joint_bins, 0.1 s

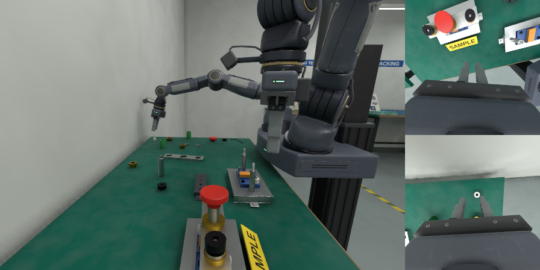R joints 12 71 12 31 -32 64 -3, 735 -310 78, 24 1 -97, 2 -100 0, 34. L joints 51 3 10 103 -18 61 -55, 304 483 218, 0 0 -100, -35 -94 0, 15. Torso joints 507. Base. Camera 425 819 314, 2 -97 -23, -100 -2 1

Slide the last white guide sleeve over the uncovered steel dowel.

128 128 128 129 128 128 128 78 128 128 128 128 128 128 127 34 128 130 124 128
